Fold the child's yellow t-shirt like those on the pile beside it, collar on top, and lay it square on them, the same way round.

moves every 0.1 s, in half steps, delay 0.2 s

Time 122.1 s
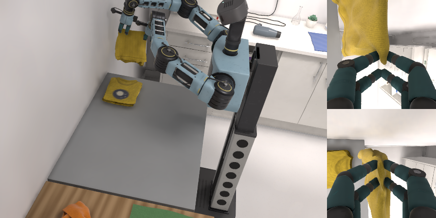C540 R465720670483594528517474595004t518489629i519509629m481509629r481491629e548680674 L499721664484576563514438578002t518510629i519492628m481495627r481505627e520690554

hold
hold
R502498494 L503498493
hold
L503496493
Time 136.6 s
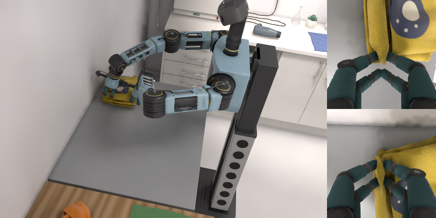C540 R453774595480597514517490598004t518489629i519509629m481509629r481491629e528707628 L487776591479589540516462591002t518510629i519492628m481495627r481505627e510704497

R508480518495502496500 L507472516
R508472523495502496500 L507464520504500501500
R509466527496502494500 L511462521504500501500
R509462527496500494500 L510460523504500501500
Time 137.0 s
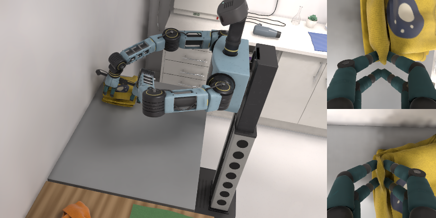C540 R453773597481597512517491598004t518489629i519509629m481509629r481491629e528706631 L488773593479589541516462591002t518510629i519492628m481495627r481505627e510703498

R511464528494500493500 L510460525504500501500e497482514
R511464528497500492500 L510462525506498500500e498484512
R511464528497500492500 L511464526506498500500e498482510
R510464530498500493500 L511464526506500500500
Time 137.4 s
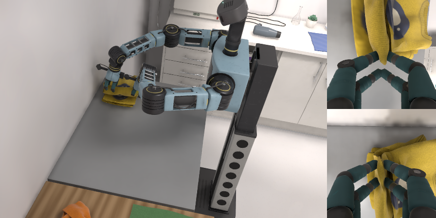C540 R454767601484598510517493598004t518489629i519509629m481509629r481491629e528703636 L489767596478588543516460590002t518510629i519492628m481495627r481505627e509701499

R510462530500502494500 L511464528506500500500
R512464530501502492500 L511466528508500501500
R512464530501500492500 L511466528508500501500
R512466530501500492500 L511468528508500501500
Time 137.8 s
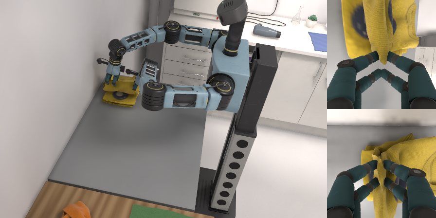C540 R456761605488599509517493598004t518489629i519509629m481509629r481491629e529700639 L490761601478586546516457589002t518510629i519492628m481495627r481505627e509698501

R511466532500500494500 L511468528506500500500
R511468532501500492500 L510470530506500500500
R511470532503500493500 L512470530506500500500
R511472532503502493500 L511472532509500499500
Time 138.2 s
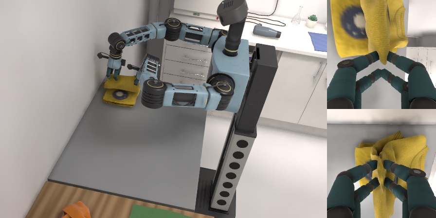C540 R457756610492599509517492598004t518489629i519509629m481509629r481491629e529698642 L491755606478584549516453587002t518510629i519492628m481495627r481505627e509697503

R511474532505502493500 L511472532
R512476530505502493500 L511476532507500498500
R510478530505500493500 L510478530506500500500
R508482524504500495500 L510482525
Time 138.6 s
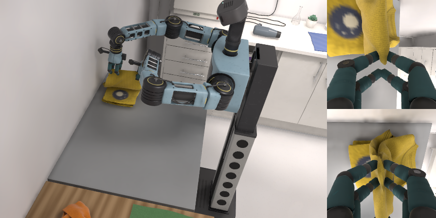C540 R459751616496599511518490598004t518489629i519509629m481509629r481491629e530695644 L493751611478582552516450585002t518510629i519492628m481495627r481505627e508696506

R507486520504500495500 L508486518504500500500
L505490510
hold
R504498500500500500500
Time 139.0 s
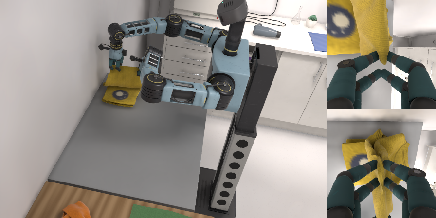C540 R460748620500599513517487598004t518489629i519509629m481509629r481491629e530694645 L494748615478581554515448584002t518510629i519492628m481495627r481505627e508695509

hold
hold
hold
hold
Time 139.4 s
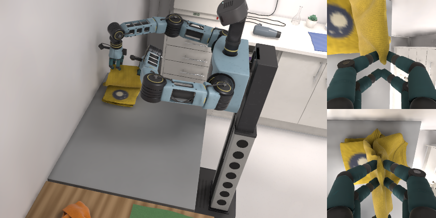C540 R460748621500599513517487598004t518489629i519509629m481509629r481491629e530694645 L494747616479581555515447583002t518510629i519492628m481495627r481505627e508695510

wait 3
R505494504 L506494502
R505488508503500499500 L506486507
R507478516 L508478514
R507472520504500500500 L508470523503500499500
R509466527504500500500 L509466527503502497500
R510464530507500498500 L509462531503502497500
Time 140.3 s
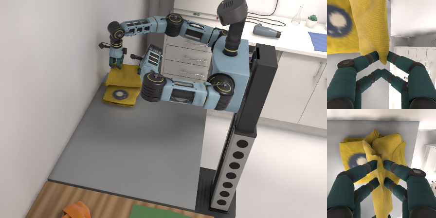C540 R460746622501599514517486598004t518489629i519509629m481509629r481491629e530693645 L494746617479581555515447584002t518510629i519492628m481495627r481505627e508694511

R510464534 L511462532501502496500
R512464535507500498500 L510462534503502497500
R514464537507500498500 L512464535504502495500
R514466537507500498500 L514466537
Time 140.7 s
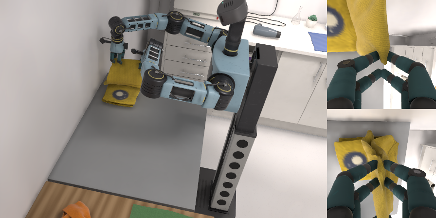C540 R461741626501599517517483597004t518489629i519509629m481509629r481491629e531690647 L496740622481580556515446583002t518510629i519492628m481495627r481505627e508693515

R515466540 L514466537503502497500
R513468539505500498500 L513468539503502497500
R514468542 L513468539503502497500
R516468543e509478516 L512468541504502495500
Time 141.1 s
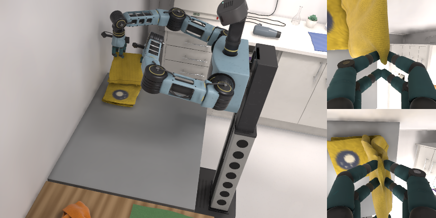C540 R463735633502598520517480596004t518489629i519509629m481509629r481491629e533687651 L497734628483580557514444582002t518510629i519492628m481495627r481505627e508691520

R515468544503502499500e512480520 L514468542
R516470547503502497500 L514470542505502498500
R516472549 L514474542505502498500
R517476550503500497500 L514478542505502498500
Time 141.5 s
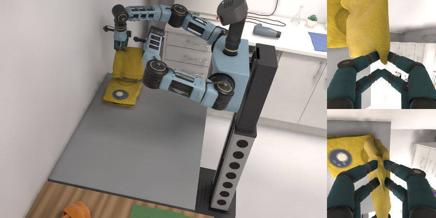C540 R465730640503598522517478596004t518489629i519509629m481509629r481491629e535684655 L499729635486580559514443581002t518510629i519492628m481495627r481505627e509690526

R517482550 L515484544505502498500
R517488550504500500500 L515490544505502498500
R517494550 L515494544503502497500
R517498550504500500500 L515498544503502497500
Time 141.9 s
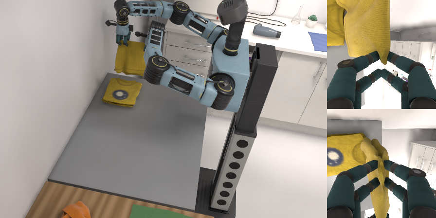C540 R467726649504597523517477596004t518489629i519509629m481509629r481491629e537682659 L501726643488579561514441579002t518510629i519492628m481495627r481505627e511689533

R518500548505500498500 L517498545503502497500
R518500548 L517500545505502498500
R517502545 L515500544505502498500
R514502542503500499500 L515502540505502498500
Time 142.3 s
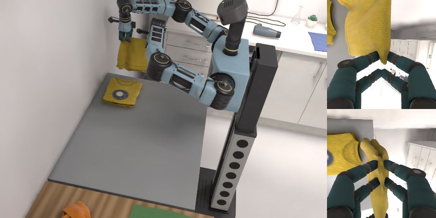C540 R469725657504597525517475595004t518489629i519509629m481509629r481491629e540682665 L503725651491578562514440579002t518510629i519493628m481495627r481505627e513690540

R512504535 L513502533
R510502525504500500500 L510502523
R508502514 L506500513503500499500
L505500504
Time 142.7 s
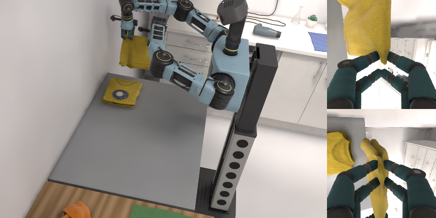C540 R471726665505596526517473595004t518489629i519509629m481509629r481491629e543682669 L505726658493577563514438577002t518510629i519493628m481495627r481505627e515691547

hold
hold
hold
hold
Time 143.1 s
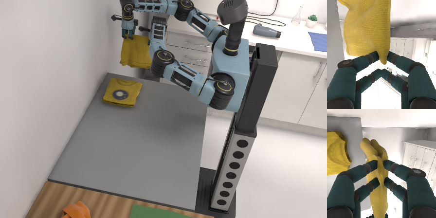C540 R472727667505596527517472595004t518489629i519509629m481509629r481491629e543683670 L506726660493577564513437577002t518510629i519493628m481495627r481505627e516692549

L501498496
hold
hold
hold
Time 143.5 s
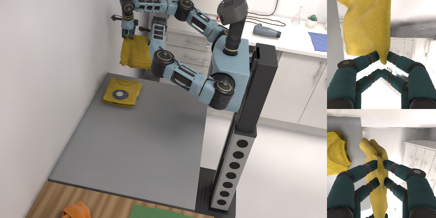C540 R472727667505596528517472595004t518489629i519509629m481509629r481491629e543683670 L506726660493577564513437577002t518510629i519493628m481495627r481505627e516692549

hold
hold
hold
hold
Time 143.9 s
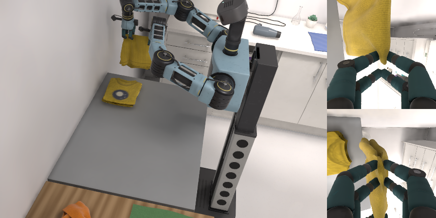C540 R472727667505596528517472594004t518489629i519509629m481509629r481491629e543683670 L506726660493577564513437577002t518510629i519493628m481495627r481505627e516692549

R503506499 L501506496
R501514498 L501514496
R499528497 L500526496
R497536497499500502500 L497534497
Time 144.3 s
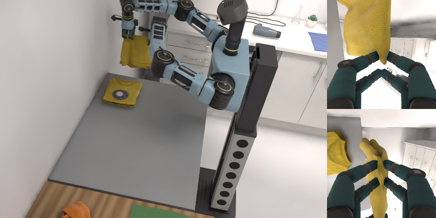C540 R472727667505596528517472595004t518489629i519509629m481509629r481491629e543683670 L506726660493577564513437577002t518510629i519493628m481495627r481505627e516692549

R497542497 L495540496
R495542496 L493542495
R493540491 L493540491
R490536481 L489536483
